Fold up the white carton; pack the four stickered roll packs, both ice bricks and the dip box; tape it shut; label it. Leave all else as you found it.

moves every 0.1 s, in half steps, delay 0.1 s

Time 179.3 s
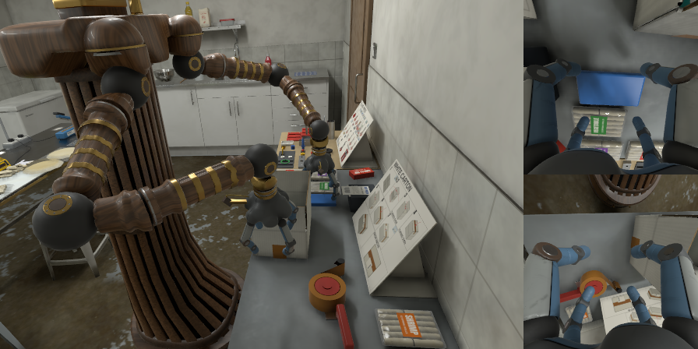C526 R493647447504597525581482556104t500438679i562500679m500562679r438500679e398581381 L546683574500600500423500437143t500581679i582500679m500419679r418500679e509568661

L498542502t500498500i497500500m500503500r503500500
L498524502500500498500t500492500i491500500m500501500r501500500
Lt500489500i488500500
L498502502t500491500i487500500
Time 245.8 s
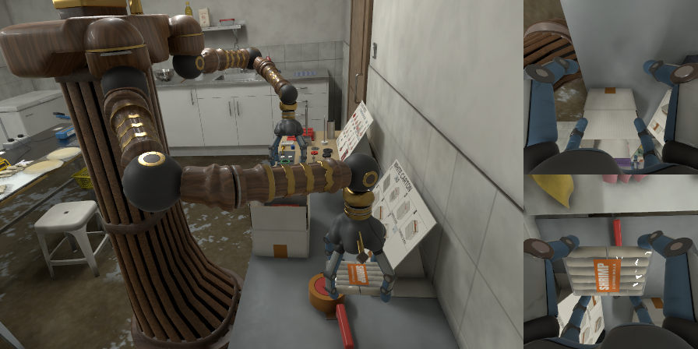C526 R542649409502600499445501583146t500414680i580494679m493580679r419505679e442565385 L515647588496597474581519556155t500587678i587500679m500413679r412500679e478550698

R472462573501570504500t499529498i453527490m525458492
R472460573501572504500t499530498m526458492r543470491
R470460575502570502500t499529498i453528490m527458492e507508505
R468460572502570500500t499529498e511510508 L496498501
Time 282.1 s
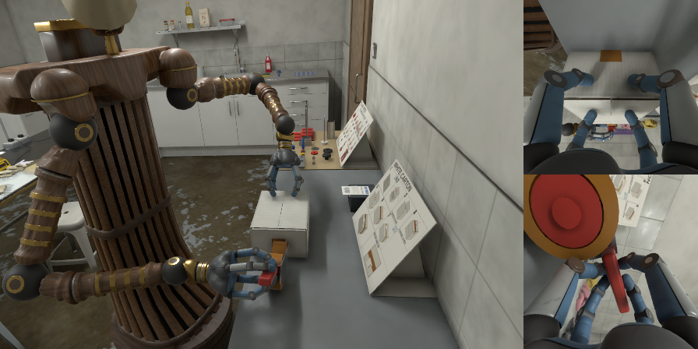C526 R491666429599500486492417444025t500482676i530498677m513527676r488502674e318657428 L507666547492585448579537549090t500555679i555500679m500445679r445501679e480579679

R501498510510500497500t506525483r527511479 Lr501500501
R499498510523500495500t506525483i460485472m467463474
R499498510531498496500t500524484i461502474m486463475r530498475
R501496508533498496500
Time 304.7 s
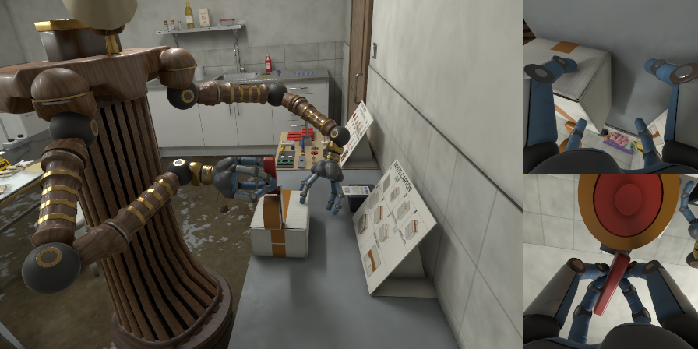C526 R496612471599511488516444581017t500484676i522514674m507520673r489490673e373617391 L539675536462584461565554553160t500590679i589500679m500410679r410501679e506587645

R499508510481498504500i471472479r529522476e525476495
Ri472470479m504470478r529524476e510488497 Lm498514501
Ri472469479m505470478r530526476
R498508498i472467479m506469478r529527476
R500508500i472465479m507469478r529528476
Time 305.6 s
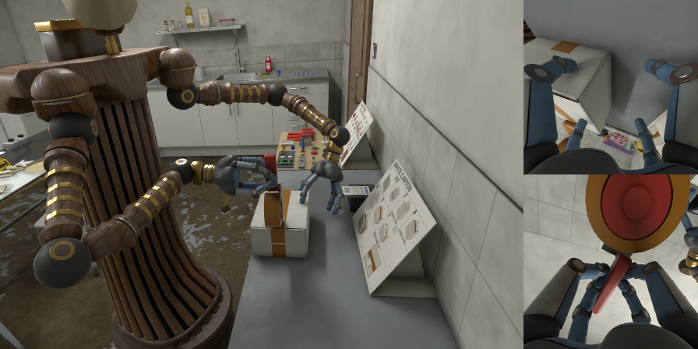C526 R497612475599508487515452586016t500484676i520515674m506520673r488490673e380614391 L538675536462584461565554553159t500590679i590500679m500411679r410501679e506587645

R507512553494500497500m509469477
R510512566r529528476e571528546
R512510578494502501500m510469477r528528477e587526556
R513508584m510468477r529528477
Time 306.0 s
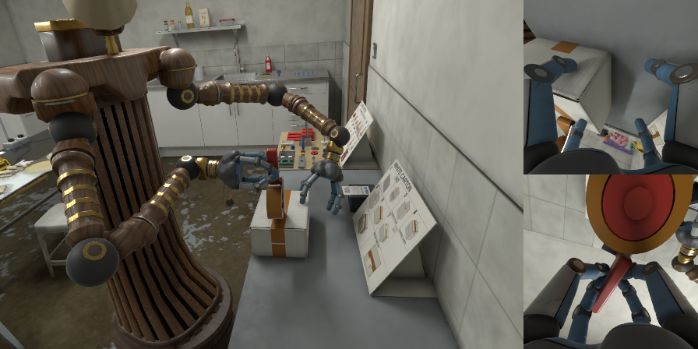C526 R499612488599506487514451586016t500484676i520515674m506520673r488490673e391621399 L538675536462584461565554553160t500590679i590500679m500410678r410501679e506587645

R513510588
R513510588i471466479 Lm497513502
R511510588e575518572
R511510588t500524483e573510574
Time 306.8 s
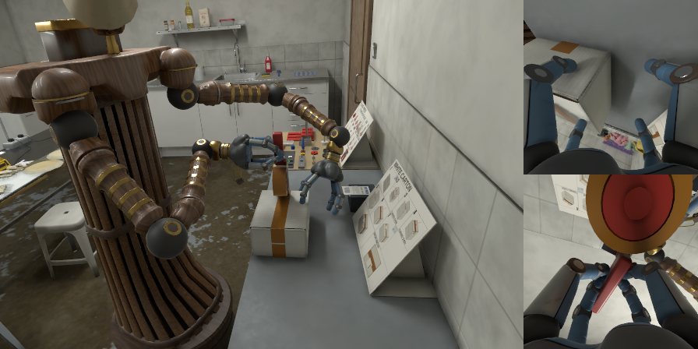C526 R504613524599506486515451586016t500484676i520515674m506520673r488490673e422631432 L539675536462584461565554553160t500590679i590500679m500410679r410501679e506587645

Li499499500
hold
R499506506
R501506522492498503500 Lm497514502
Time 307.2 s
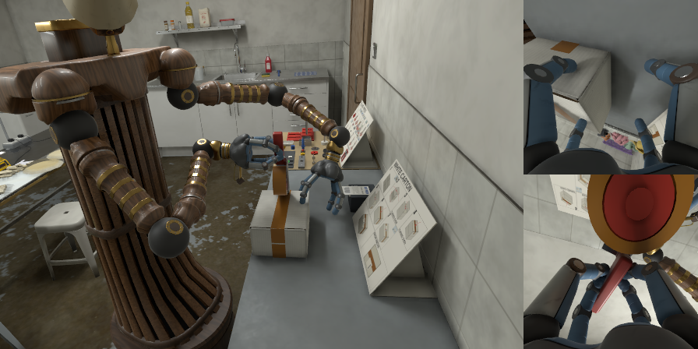C526 R504613524599506486515451586016t500484676i520515674m506520673r488490673e423632433 L539675536462584461565554553160t500590679i590500679m500410679r410501679e506587645

R503506539
R506502549
R508496562494502501500 Lm497514501
R511488582490502503500r529528477e558484584
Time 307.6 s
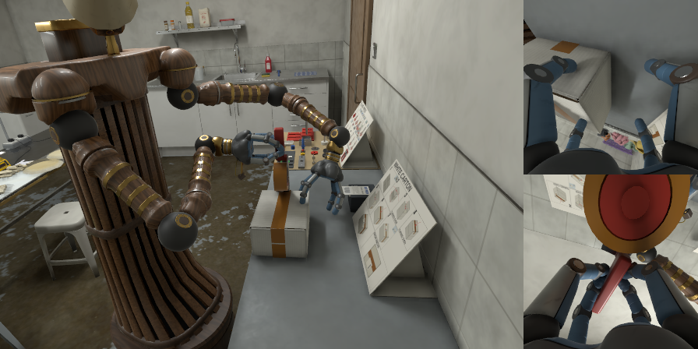C526 R506611533599506486515452587016t500484676i520515674m507520673r488490673e428632440 L539675536462584461565554553160t500590679i590500679m500410679r410501679e506587645

R515490601479502503500t500524484e561482605
R517500617465502505500m507468477e551492622
R518516625453500508500t498523484i468468477m507468476r531525474e544490627 Lm498514502
R518536627442500509500t498522484e520508628
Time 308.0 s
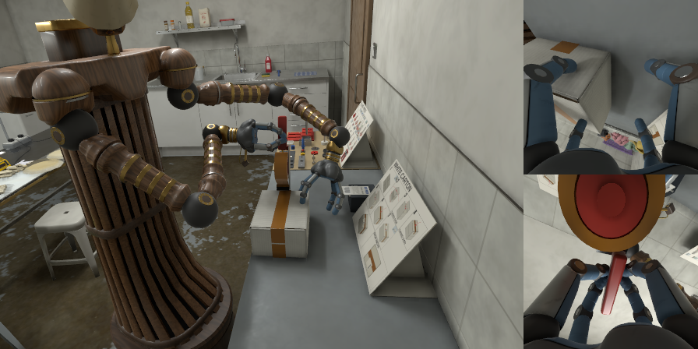C526 R509609557598507484517469593015t500486675i524512676m512521673r489495673e439630464 L538675536462584461565554553160t500590679i590500679m500410679r410501679e506587645

R516556621436500510500t498521485e504516622
R513576613434498510500t497521485
R513586601434498510500i464488476m486469480r531505477 Li499499501
R513594582434500512500
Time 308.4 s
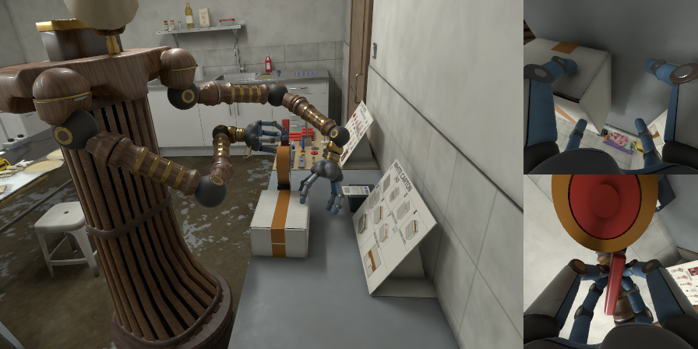C526 R513621585598504481518514597014t500487675i524512676m514521673r489496673e443629491 L538675536462584461565554553160t500590679i589500679m499410679r410501679e507587645

R512598564436500512500
R508594543442500513500
R505582527448498511500 Li500501500m500515502
R500552518454496510500t500524483i469484478m494469479r533511475e502486531 Li500501499
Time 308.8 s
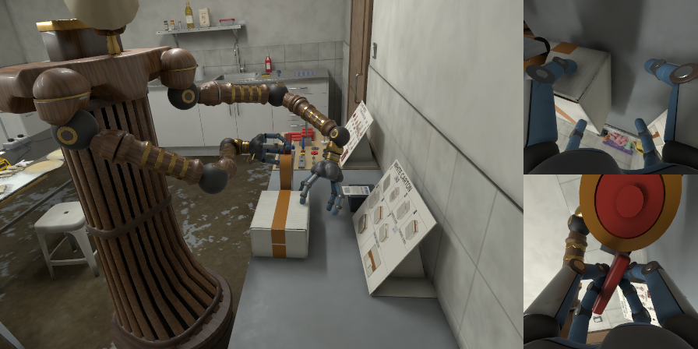C526 R516641598598502479516557581016t500484676i520515674m506520674r488489674e443626509 L539675536462584461565554553161t500590679i589499680m499409679r410501679e507587645

R497532510458498511500i472482480m498469479r533514474 Li500501499m499515502
R498514500466498510500 Lm499515502
R497502494477498507500i471481480m498469479r534515474
R497498494487500504500 Lm499516502
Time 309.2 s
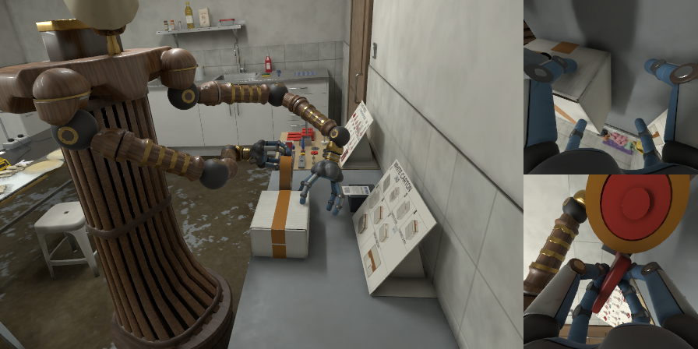C526 R516647600598502479511578562016t500484676i519515674m505520673r488489674e444624513 L538675536462584461565554553160t500590679i590500679m499410679r410501679e507587645

Ri471479480m499469479r534516474
Rr534517474 Lm500516502
Ri471478479m500469479r534518473
Ri471477479
R497496494492498501500r534519473
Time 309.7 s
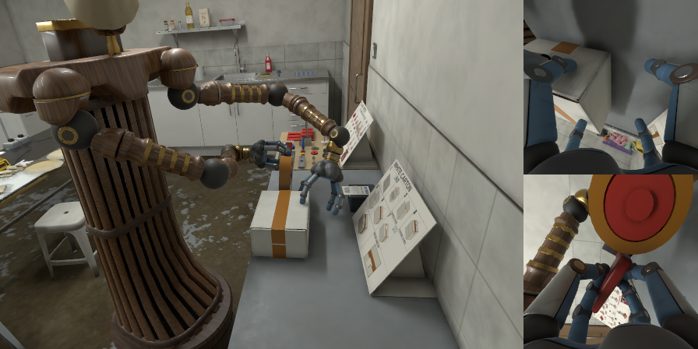C526 R516647600598503479511579561016t500484676i519516674m505520674r488489674e444623513 L538675536463584461565554553160t500590679i590500679m499410679r410501679e507587645

R497494492488496500500i471476479m500469479r534520473
R497494490488498500500i471475479m501469479r534521473
R497496492490500501500i471474479 Lm500517502
R497502492i472472479r534522473
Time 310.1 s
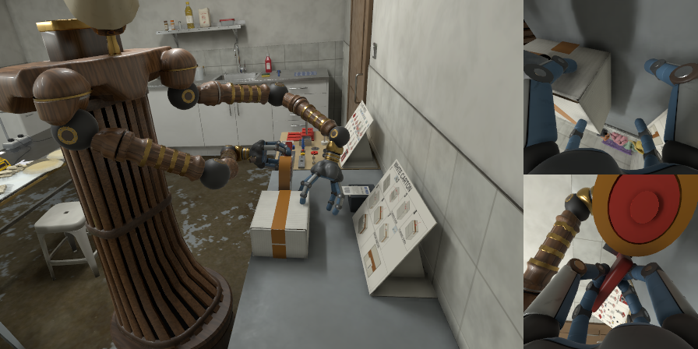C526 R516646599598502481510581558016t500484676i518517673m504520674r488489674e445623511 L538675536463584461565554554160t500590679i590500679m500410679r410501679e507587645

R499510492492500501500m503468478r534523473
R499518494i472470479r534524473
R499522494r533525473 Lm501517502
R497522494i472469479m504468478
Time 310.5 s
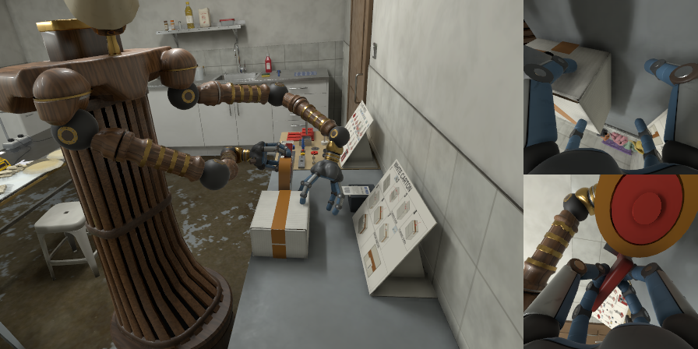C526 R516649599598502481510581558016t500485676i518517673m504520674r488489674e444624511 L538675536463584461565554554160t500590679i590500679m499410679r410501679e507587645

R499522494i472468479r533526473
R499520494i472467479r533527473
R499514494i472466479r533528472 Lm501518502
R499506494i472465479m505468477
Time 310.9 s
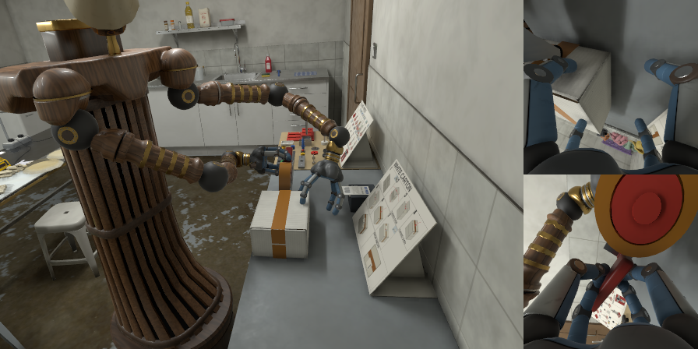C526 R515654599598502481510581558016t500485676i518517673m504520674r488489674e443626512 L538675536463584461565554554160t500590679i590500679m500410679r410501679e507587645

Ri472464479r533529473
hold
Ri472463479m506468477
R498498498494500501500
R499496510504502501500
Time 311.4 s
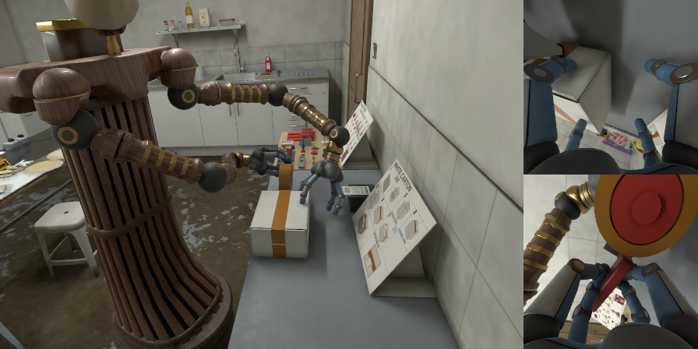C526 R515655599598502481510581558016t500485676i518517674m505520674r488489674e442626512 L538675536463584461565554554160t500590679i590500679m500410679r410501679e507587645

R499488522514504498500r532529473
R497474520527502495500i471464478m505468477
R497460506541500493500 Lm500518502
R494446483554500491500i468467476e504504470
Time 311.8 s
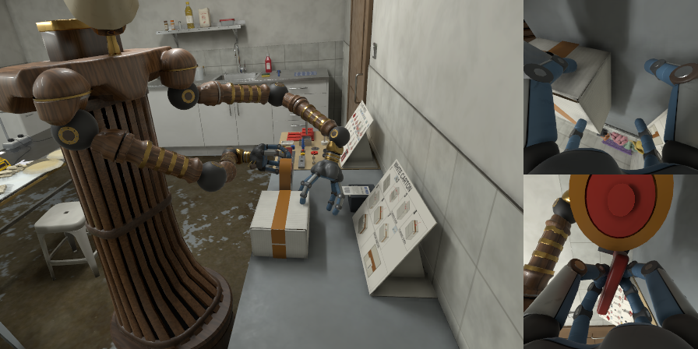C526 R516651603598503479513568572015t500486676i523513676m511520673r489493674e441627516 L538675536462584461565554553160t500590679i590500678m500410679r410501679e507587645

R493438465560500488500t499522484m499468477r532524473
R492434453560500488500t499522484
R491434448558500489500
R491432448556502489500
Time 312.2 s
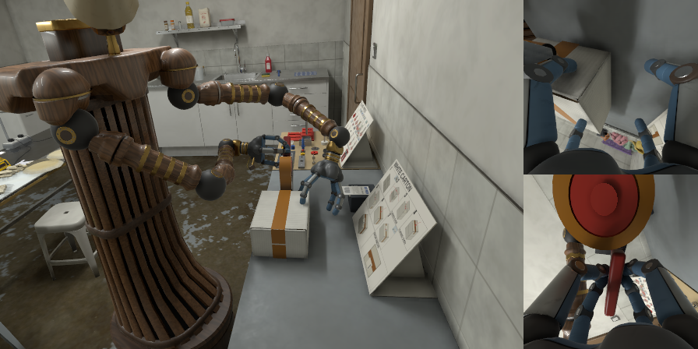C526 R514638595598506482516526595014t500486675i525511676m514520673r489495673e441631505 L538675535462584461565554554160t500590679i590500678m500410679r410501679e507587645

R490432454552502489500e496514457
R491430461546502490500t500522485i464472475m495469479e498506466
R493428463538502491500e500504472
R493424463531502492500i463474474m493469478r531521474e501500474
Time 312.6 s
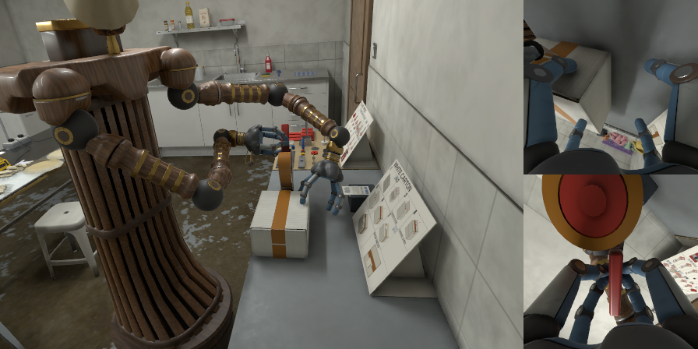C526 R513623585598507484517485597013t500487675i526509677m517519673r490496673e439634495 L538675536462584461565554554160t500590679i590500678m500410679r410501679e506587645

R494422457525502495500e506494472
R491418448515500496500i463476474m491469478r531519474e509488465
R488422434508500497500e508488455
R487444412e497498433 Lm500519502
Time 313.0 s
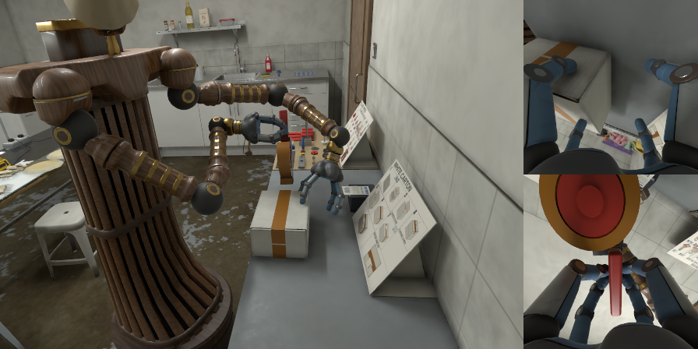C526 R511606574599507485516467593013t500487676i527508677m517519673r490497673e440634488 L538675536462584461565554554160t500590679i590500678m500410679r410501679e507587645

R486470393498502498500t501521485i462478474m490470479e483508413 L498504502t500497500i496500500m500509501r504499500
R485488385e471514399 L497494504t500491500i490500500m500503500r509499500
R485496383494502499500t501521485i462479474m489470479r530518475e461516396 L499480510t500489500i487500500m500501500r513500500
R485498383e453516395 L502458518t500491500i500499500r513500500
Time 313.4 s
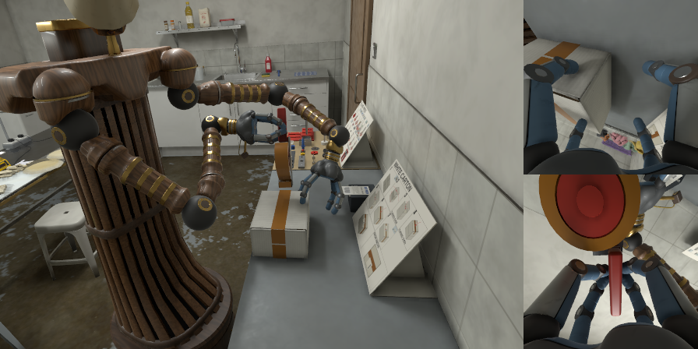C526 R509600551599506485516467593013t500487676i527508677m517519673r490496673e437635469 L539674536463585462565553554153t500583679i585501678m500411679r416500679e506586645

R483498383494502501500t501521485i462480474m488470479r530517475e447512394 L501442524501504496500t500495500m500499500r512500500
R483498383t501521485e441508395 L501448526493518491500t500497500r512500500
R485498383494502501500t502521485e433506396 L499460524488530484500t500496500r512500500
R485498385t502521485i462481474m487469479e428502400 L499466522489532472500t500494500r512500500
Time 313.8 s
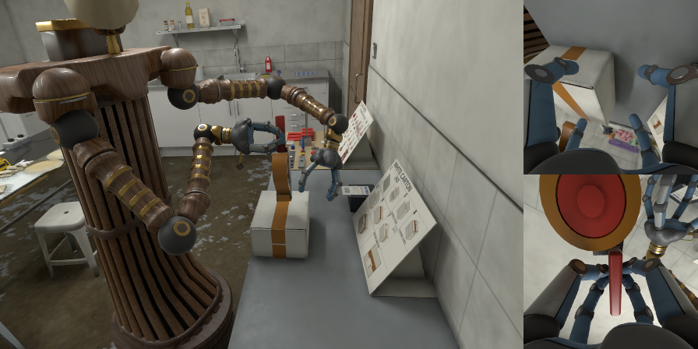C526 R506600524599506484517470594013t500486676i526508677m517519673r490496673e425639445 L539663541465586462573550546146t500576679i586500678m500411679r432500679e505580650

R487498387496500501500t502521485r530516476e422496403 L499466522493528463500t500494500r512500500
R490504388499500504500t502521485i462482474e417494410 L499466524496526457500t500493500r512500500
R494508388505502511500t502521485e417496425 L501468526498528455500t500490500r512500500
R497508397507500525500t502521485i462483474m486469479e438496448 L503476527500526458500t500489500r512500500
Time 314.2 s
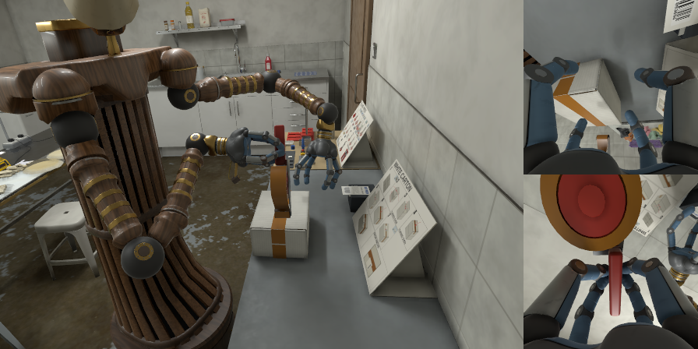C526 R504601499598508484518470594013t500486676i526509677m516519673r490496673e406639423 L540657547483592464593527525138t500568679i586500678m500411679r446500679e500573659

R498508405509500539500t502521485r530515476e469478458 L507482525501524462500t500488500r512500500
R502510407510500546500t502521485 L511490526503524464500t500488500r512500500
R508516406510500548500t503521485i462484474m485469478 L514498528505524462500t500488500r510500500
R514526407512500550500t503521485 L515504526507524461500t500488500r505500500
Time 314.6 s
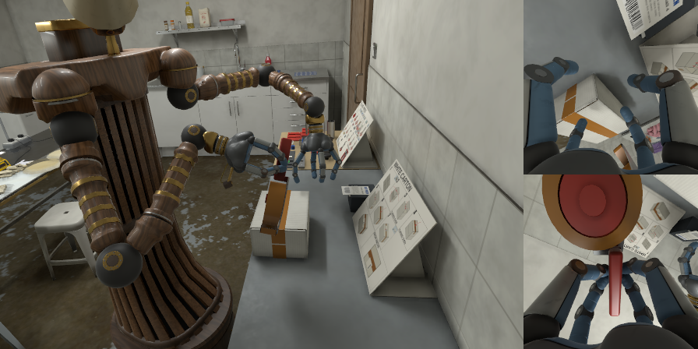C526 R505605477592538486526469592013t500486676i526509677m516519673r490496673e396635412 L544654553505594467600497506122t500552679i586500678m500411679r460500679e494567666

R526538411513500552500t503521485r530514476 L517508526511526459500t500488500r503500500
R535550414513500556500t503521485i462485473 L517512526516528458500t500491500i497500501m500502501e491478511
R543560419511500556500t503521485m484469478 L519516527518528456500t500493497i482500501m500518501r514500495
R544564425511502556500t503521485i462486473 L519516525518528458500t500498500i496500500m500504500r501500500
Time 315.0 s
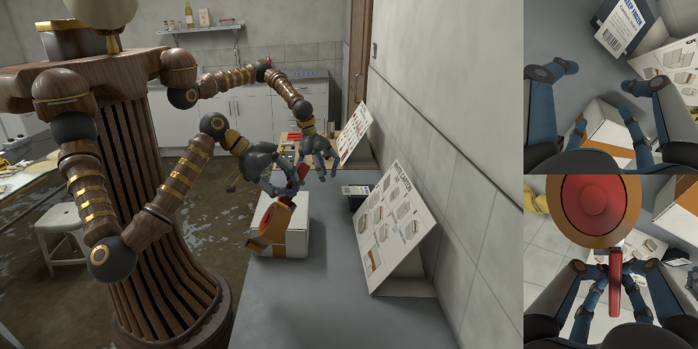C526 R512617458569572492538473589013t500486676i526509677m516519673r490496673e398625405 L549656559528592473593467483107t500538679i584500679m500412679r465500679e490563671

R541568433511502554500t503521485m484470479 L517514522519526460500t500497501i495500500m500505500
R538570442509502552500t503521485m483470479 L517514522523522461500i495500499m500505499
R533582450508504549500t503521485i462487473r530513477 L517520520525522461500i488500500m500511499
R528594457506504543500t503521485 L516526516527522461500i488500500m500511500
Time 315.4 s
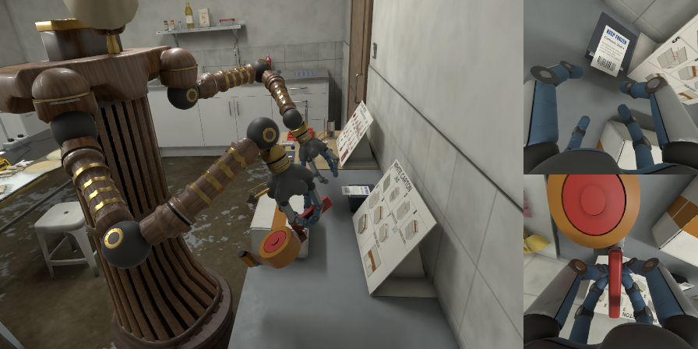C526 R521634444535594499548483586013t500486676i526509677m516519673r490496673e408615406 L554660565550584479573446458092t500535679i574500679m500423679r466500679e489563672

R521602466503504525500t504521485i462488473e529502522 L513532510531522460500i488500500m500512500
R513596476499504508500t504521485m482470479e504522515 L512536502533522462500i488500500m500512500
R504558484t504521485r529512477e499520510 L508536497534522470500i488500500m500512500
R497516494498502500500t504521485i462489473e501504504 L508534497531520478500i488500500m500512500
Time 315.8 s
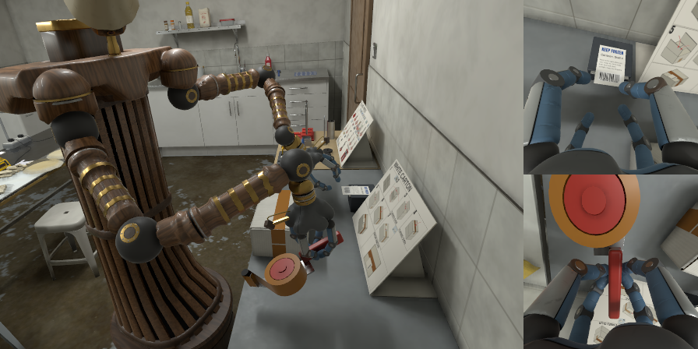C526 R525657437519598502552488584013t500486676i526509677m516519673r490496673e414615411 L559667567569571487547442433077t500534679i559500679m500437679r466500679e492569668

Rt504521485 L504522499518512488500i488500500m500512500
Rt504521485m481470479 L500506500507504495500i488500500m500512500
Rt504521485 L496498501i488500500m500512500
Rt504521485i462490473r529511477 Li489500500m500512500
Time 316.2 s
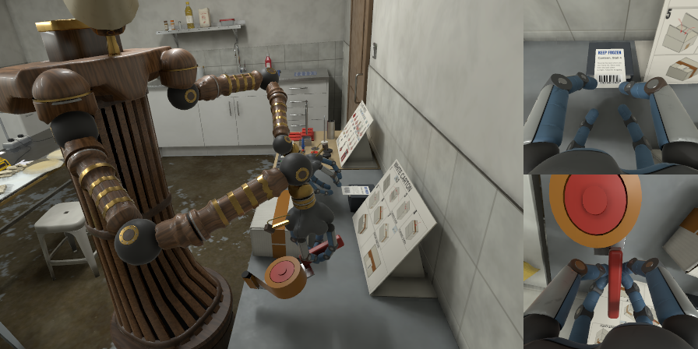C526 R525657437520598502553488584013t500486676i526509676m515519673r490495673e413616411 L560671566574567489536448423063t500534679i544500679m500452679r466500679e496571663

R498496500497500504500t504521485 Li495500500m500512500
Rt504521485m481470480r529511478 Li496500500m500505500
R496510499499506504500t504521485i462490473 Lt500498499i496500499m500503499r503500499
R494536499501514504500t505521485m481470480 Lt500501500i498500500m500502500r499500500
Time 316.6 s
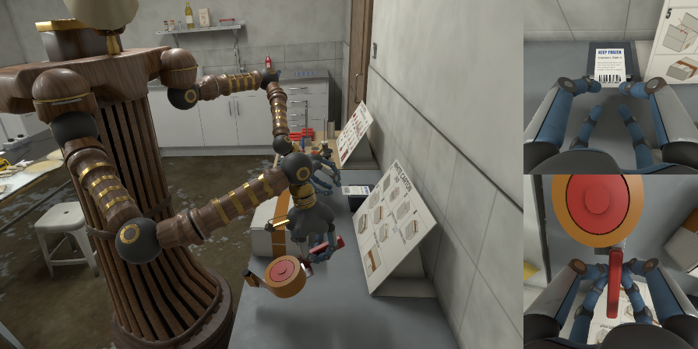C526 R525657437519598501553489584014t500485676i525509676m515519673r490495673e414616411 L560671567574567490537448423052t500534679i536500679m500463679r466500679e496571663

R496552499501518504500t505521485i462491473 Lt500501500r499500500
R496554497501518504500t505522485
R496544499501514504500t505522485m481471480
R496530499t505522485
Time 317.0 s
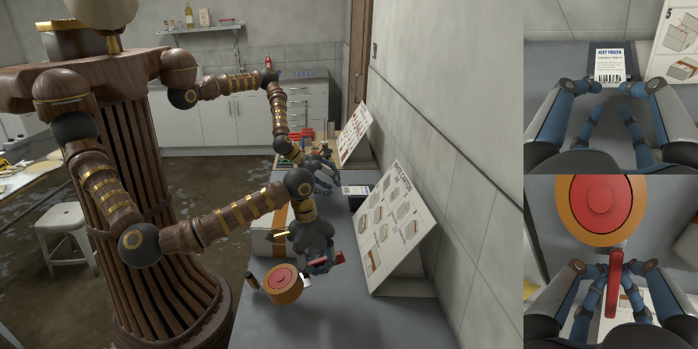C526 R525669437517599501564488576014t500485676i524510676m513519673r489494674e413622414 L560671567574567490537448423051t500535679i535500679m500465679r465500679e496571663

R500528500499502506500t505522484
R506534499500500512500t505522484
R512540502500500516500t505522484
R514542500498500516500t505522484
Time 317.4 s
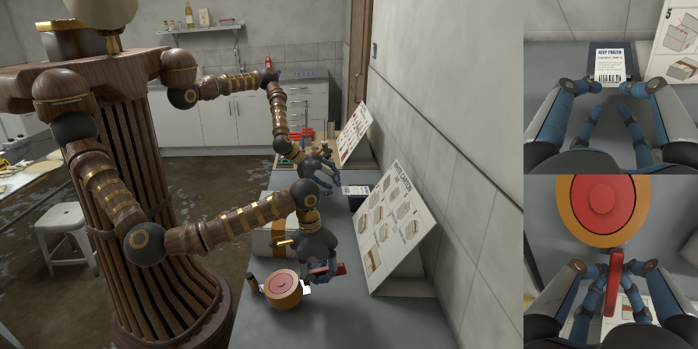C526 R526678437511599501566492575014t500485676i524510676m513519673r489493674e415623417 L560671567574567490537448423050t500535679i535500679m500465679r465500679e496571663

R512544502498500514500t505522485
R512544500498500514500t505522485e540482533
R510534499499500508500t502512493i480495489m492483491r516504490e535484527
R504512501t500500499i500500501m500499500r501500500
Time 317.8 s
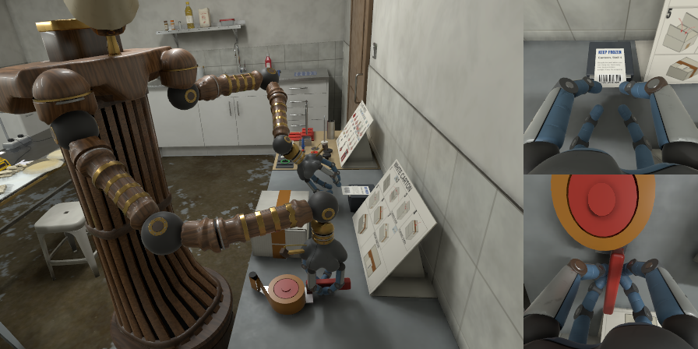C526 R529688437500600500566500575014t500485676i524510676m512519673r489493674e424620424 L560671567574567490537448423050t500535679i535500679m500465679r465500679e496571663

R500500500t500499500i501500500m500501500r499500500
R500498500t500499499i501500499m500501499
R502498500t500499499i501499499m500501499r499501499
R504498501500500500500t500499499i501499499m500501499r498501499
